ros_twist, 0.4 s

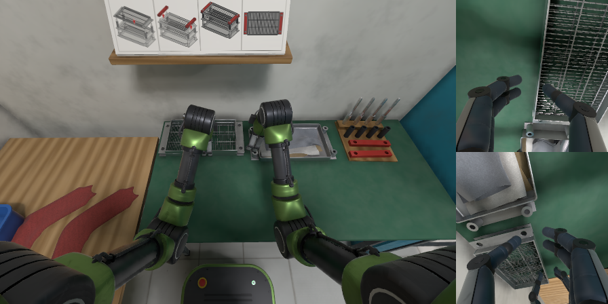R 584 -91 898, 0 23 -97, -99 16 4, 33, tips 0 -26 145, 12 25 147, -12 24 146. L 574 78 881, 0 0 -100, 100 0 0, 33, tips 0 26 146, 12 -24 146, -12 -25 147. Base. Head 0 55. Camera 106 0 1518, 57 0 -82, 0 -100 0

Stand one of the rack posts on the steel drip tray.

right_twist: {linear: {x: 0.004, y: -0.053, z: 0.048}, angular: {x: 0.73, y: 0.12, z: -0.53}}
right_gripper: {position: 0.034}
right_thumb: {thumb_x: 0.000, thumb_y: 0.000, thumb_z: 0.000}
right_index: {index_x: 0.000, index_y: 0.000, index_z: 0.000}
right_middle: {middle_x: 0.000, middle_y: 0.000, middle_z: 0.000}
left_twist: {linear: {x: 0.000, y: 0.000, z: 0.000}, angular: {x: 0.00, y: 0.00, z: 0.00}}
left_gripper: {position: 0.034}
left_thumb: {thumb_x: 0.000, thumb_y: 0.000, thumb_z: 0.000}
left_index: {index_x: 0.000, index_y: 0.000, index_z: 0.000}
left_middle: {middle_x: 0.000, middle_y: 0.000, middle_z: 0.000}
cmd_vel: {linear: {x: 0.000, y: 0.000}, angular: {z: 0.000}}
head: {pan: 0.00, tilt: 0.00}
